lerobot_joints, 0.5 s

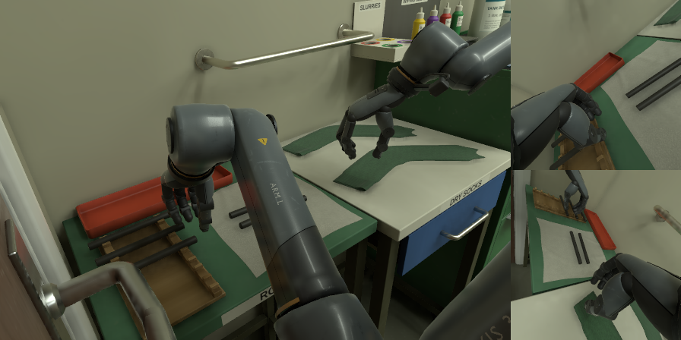R joints 50 79 -76 140 34 -50 58, 454 -112 102, 0 -2 -100, 84 55 -1, 31, tips 17 23 123, 26 71 124, 6 71 125, -15 71 121. L joints 10 26 -14 113 21 -79 15, 568 225 67, -1 0 -100, -98 19 1, 24, tips 17 -26 123, 25 -67 125, 6 -67 124, -14 -68 121. Torso joints 625. Camera 125 480 425, 66 -58 -48, -69 -72 -7
{"right_j1.pos": 50.2, "right_j2.pos": 79.4, "right_j3.pos": -75.7, "right_j4.pos": 140.3, "right_j5.pos": 34.2, "right_j6.pos": -49.9, "right_j7.pos": 57.8, "right_grip.pos": 33, "right_thumb_x.pos": 17.2, "right_thumb_y.pos": 22.9, "right_thumb_z.pos": 123.5, "right_index_x.pos": 25.7, "right_index_y.pos": 70.6, "right_index_z.pos": 124.5, "right_middle_x.pos": 5.6, "right_middle_y.pos": 70.9, "right_middle_z.pos": 124.7, "right_ring_x.pos": -14.7, "right_ring_y.pos": 71.2, "right_ring_z.pos": 121.2, "left_j1.pos": 10.5, "left_j2.pos": 25.8, "left_j3.pos": -13.8, "left_j4.pos": 113.5, "left_j5.pos": 20.9, "left_j6.pos": -79.1, "left_j7.pos": 15.1, "left_grip.pos": 25, "left_thumb_x.pos": 16.8, "left_thumb_y.pos": -26.4, "left_thumb_z.pos": 123.3, "left_index_x.pos": 25.3, "left_index_y.pos": -67.1, "left_index_z.pos": 124.5, "left_middle_x.pos": 5.6, "left_middle_y.pos": -67.5, "left_middle_z.pos": 124.0, "left_ring_x.pos": -14.4, "left_ring_y.pos": -67.9, "left_ring_z.pos": 121.2, "t1.pos": 625.4}

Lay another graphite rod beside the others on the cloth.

{"right_j1.pos": 50.1, "right_j2.pos": 79.5, "right_j3.pos": -75.7, "right_j4.pos": 140.4, "right_j5.pos": 34.2, "right_j6.pos": -49.7, "right_j7.pos": 57.8, "right_grip.pos": 33, "right_thumb_x.pos": 17.1, "right_thumb_y.pos": 22.8, "right_thumb_z.pos": 123.5, "right_index_x.pos": 25.8, "right_index_y.pos": 70.1, "right_index_z.pos": 124.7, "right_middle_x.pos": 5.6, "right_middle_y.pos": 70.7, "right_middle_z.pos": 124.7, "right_ring_x.pos": -15.1, "right_ring_y.pos": 71.1, "right_ring_z.pos": 121.2, "left_j1.pos": 10.6, "left_j2.pos": 30.9, "left_j3.pos": -5.0, "left_j4.pos": 107.7, "left_j5.pos": 28.8, "left_j6.pos": -76.3, "left_j7.pos": 8.5, "left_grip.pos": 25, "left_thumb_x.pos": 16.9, "left_thumb_y.pos": -26.9, "left_thumb_z.pos": 123.3, "left_index_x.pos": 25.1, "left_index_y.pos": -66.7, "left_index_z.pos": 124.5, "left_middle_x.pos": 5.6, "left_middle_y.pos": -67.7, "left_middle_z.pos": 123.9, "left_ring_x.pos": -14.2, "left_ring_y.pos": -68.3, "left_ring_z.pos": 121.2, "t1.pos": 625.4}
